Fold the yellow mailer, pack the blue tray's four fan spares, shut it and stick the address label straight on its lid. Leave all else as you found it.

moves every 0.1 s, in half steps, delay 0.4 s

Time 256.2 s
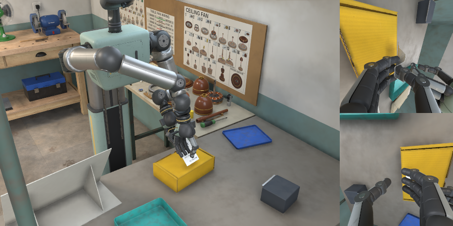C529 R521717547515598484433521571023t500479645i523520646m500519647r477520646e444613552 L512723573543570442541428444000t500506644i523498644m500493648r477498644e515717673

R516522531 L486524510
R511514520 L491518506
L495510505
R499500502
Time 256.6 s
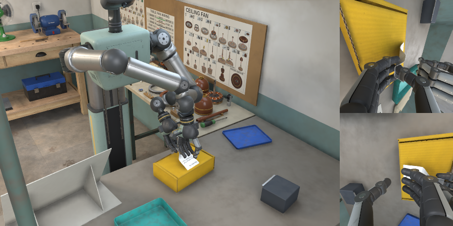C529 R526724554514598485433521571023t500479645i523520646m500519647r477520646e451619556 L511734575545567441540426446000t500506644i523498644m500493648r477498644e537704670

hold
hold
hold
hold
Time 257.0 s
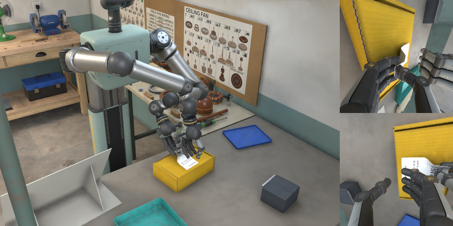C529 R529727557514598484433521571023t500479645i523520646m500519647r477520646e453621558 L510737577545567441540426446000t500506644i523498644m500493648r477498644e539702668

L498498499t500495498m500515492
L498500499
hold
hold
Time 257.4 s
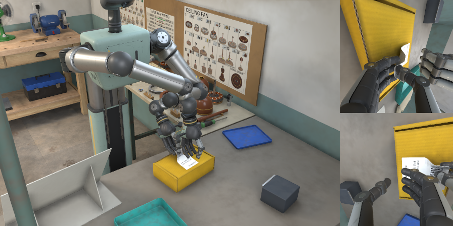C529 R529726557515598484433521571023t500479645i523520646m500519647r477520646e453620558 L509737577544567441540426446000t500506644i523498644m500493648r477498644e539702669

R496502501
R491524498
R486548495
R490550494
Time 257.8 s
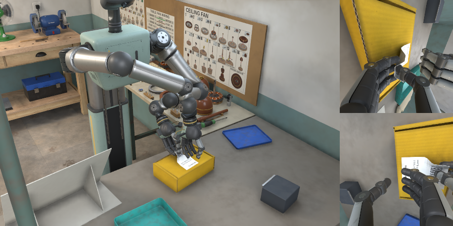C529 R529726557515598484433521571023t500479645i523520646m500519647r477520646e453620558 L509737576544567441540426446000t500506644i523498644m500493648r477498644e539701668

R496540499
R496528501
R496516501
R497508503
